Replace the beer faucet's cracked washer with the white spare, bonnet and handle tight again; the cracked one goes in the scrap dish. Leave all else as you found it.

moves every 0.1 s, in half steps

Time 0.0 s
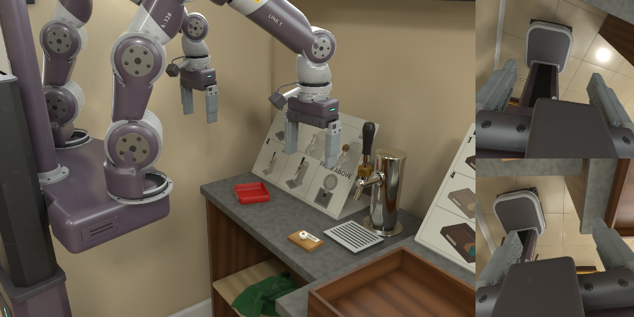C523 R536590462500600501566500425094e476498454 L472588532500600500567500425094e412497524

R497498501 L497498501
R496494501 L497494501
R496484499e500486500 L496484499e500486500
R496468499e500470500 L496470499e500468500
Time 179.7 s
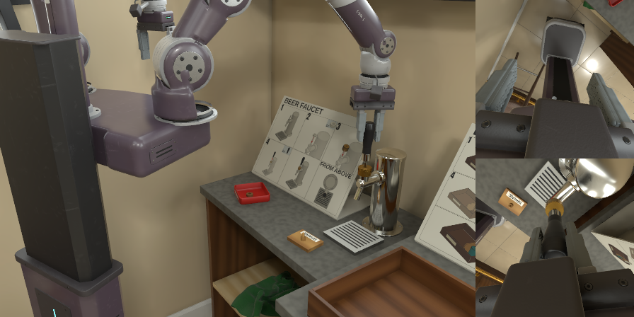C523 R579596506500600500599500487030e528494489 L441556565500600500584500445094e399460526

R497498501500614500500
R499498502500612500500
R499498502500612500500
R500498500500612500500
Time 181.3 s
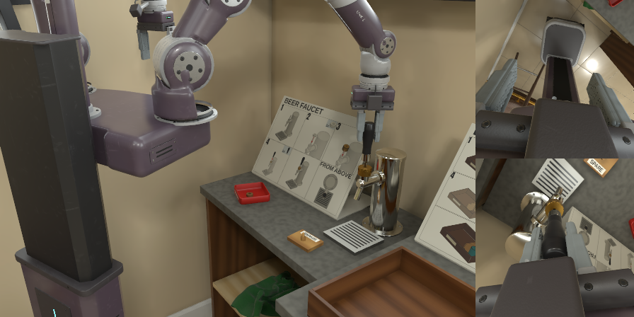C523 R579597506500600501403500524030e528495489 L442556565500600500584500445094e399460526

R497498498498612499500
R497498498500606500500
R497498498500566500500
R497498498498526499500
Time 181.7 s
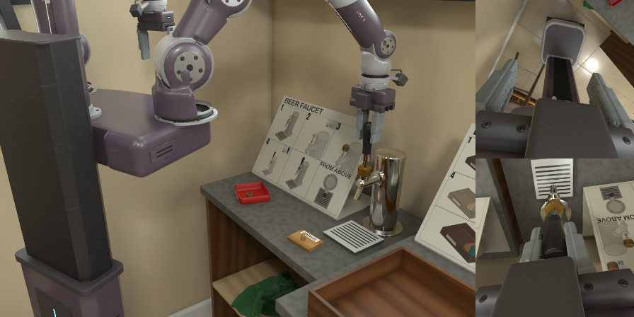C523 R579597506500600501441499580030e528495489 L442556565500600500584500445094e399460526

hold
hold
R497498498500500500512
hold
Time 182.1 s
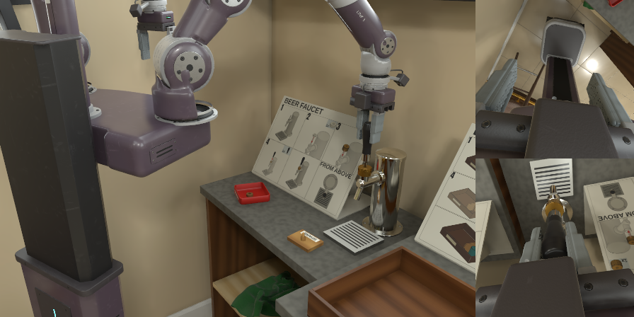C523 R579597506499600501442499582035e529495489 L442556565500600500584500445094e398460526

hold
hold
R497496501498492499500
R497496501500456500500
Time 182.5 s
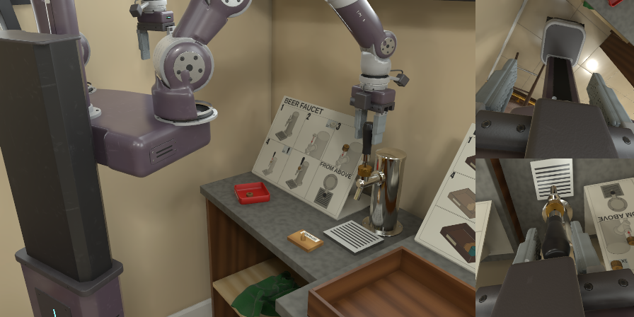C523 R579597506500600500441500581042e528495489 L442556565500600500584500445094e399460526

R497498501500418500500
R498498499500398500500
R497498498500396500500
R497496498502394501500
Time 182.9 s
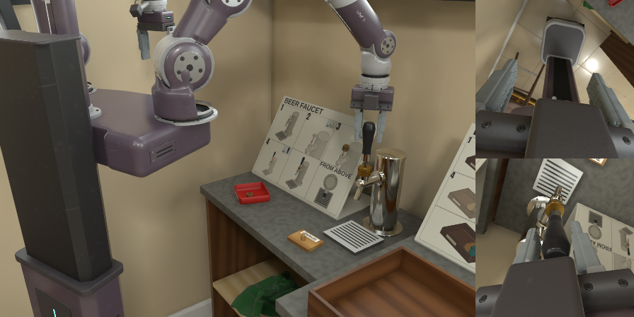C523 R579597506500600500404500527042e528495489 L442556565500600500584500445094e399460526

R497498498502394501500
R498498499500394500500
R497498501500394500500
R496496499502392501500
